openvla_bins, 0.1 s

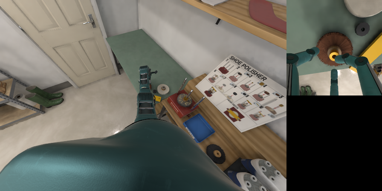R 25 -120 919, 0 51 86, -23 84 -50, 48, tips 0 -48 152, 9 5 147, -33 19 153. Camera 800, 0 -51 -86

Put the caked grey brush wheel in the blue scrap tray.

128 128 128 128 128 128 75 128 128 128 125 127 127 128 128 128
